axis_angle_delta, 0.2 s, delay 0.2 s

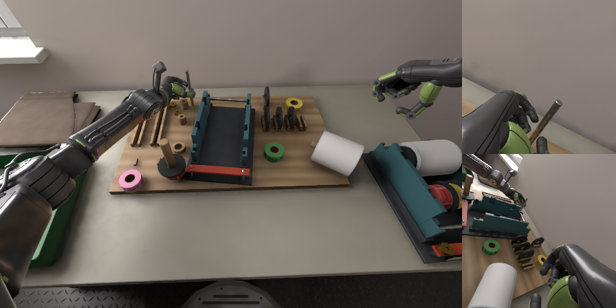R 488 -353 220, 6 19 -98, 71 69 18, 17, tips 17 24 107, 17 69 107, 6 44 74, -10 40 66, -21 39 59. L 748 134 87, 47 -75 -47, -85 -53 0, 13, tips 18 -28 106, 17 -67 107, 6 -44 74, -10 -40 66, -21 -39 60. Base. Head 0 52. Camera 98 -2 546, 62 0 -79, 0 -100 0

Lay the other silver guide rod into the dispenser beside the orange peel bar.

right position: 0.0 0.0 0.0; gripper: 1.7; thumb: 0.0 0.0 0.1; middle: 0.0 0.0 0.0; ring: 0.0 0.0 0.0; little: 0.0 0.0 0.0
left position: 0.1 -0.2 -0.8; rotation: -0.09 0.10 0.99 0.1; gripper: 1.1; thumb: 0.0 -0.2 0.0; index: 0.0 0.2 0.0; middle: 0.0 0.0 0.0; ring: 0.0 0.0 0.0; little: 0.0 0.0 0.0
base: 0.0 0.0 0.0
